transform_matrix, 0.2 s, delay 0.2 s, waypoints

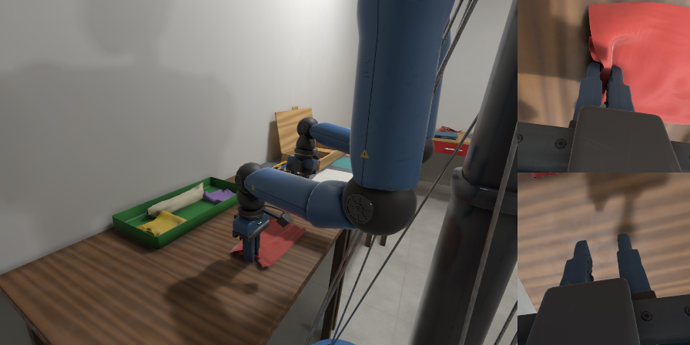R 350 -197 92, 0 17 -98, 100 0 1, 29. L 335 106 13, 0 -6 -100, -3 -100 6, 10. Base. Camera -2 626 456, 50 -80 -32, -84 -54 4
right matrix: -0.005 1.000 0.004 0.350 0.985 0.004 0.173 -0.197 0.173 0.005 -0.985 0.092; gripper: 0.029
left matrix: 0.999 -0.034 -0.001 0.335 -0.034 -0.998 -0.060 0.106 0.001 0.060 -0.998 0.013; gripper: 0.010
base: 0.000 0.000 0.000

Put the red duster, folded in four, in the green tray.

right matrix: -0.003 1.000 -0.007 0.349 0.987 0.004 0.160 -0.197 0.160 -0.006 -0.987 0.092
left matrix: 0.999 -0.038 0.001 0.335 -0.038 -0.998 -0.059 0.102 0.003 0.059 -0.998 0.011; gripper: 0.005
base: 0.001 0.000 0.000
